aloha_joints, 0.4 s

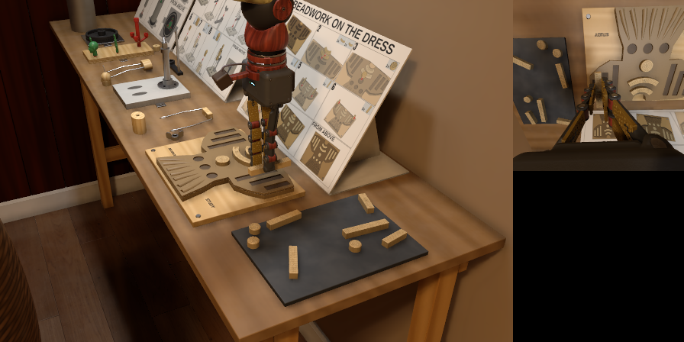R joints 12 13 59 61 0 47 8, 629 -127 83, 0 0 -100, 34 94 0, 12. Torso joints 260. Camera -22 -696 579, 63 58 -52, 67 -74 0
[0.209, 0.228, 1.038, 1.056, -0.004, 0.814, 0.144, 0.09, 0.260]

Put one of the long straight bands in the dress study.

[0.141, 0.264, 1.030, 1.040, 0.004, 0.809, 0.220, 0.00, 0.260]
